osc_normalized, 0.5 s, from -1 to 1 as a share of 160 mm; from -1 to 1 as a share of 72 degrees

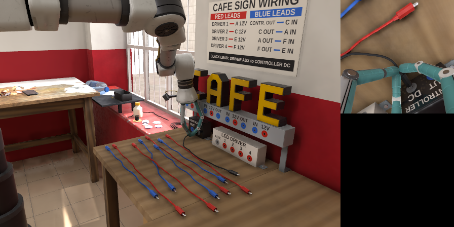R 695 -25 25, 14 0 -99, 91 39 13, 0, tips 0 -2 199, 9 5 199, -6 2 197. Base. Camera 54 -809 433, 54 78 -30, 82 -57 0

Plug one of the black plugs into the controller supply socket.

[0.000, 0.000, 0.000, 0.000, 0.000, 0.000, 0.77, 0.000, 0.033, -0.018, -0.042, -0.030, -0.024, 0.040, -0.018, -0.020, 0.000, 0.000, 0.000]
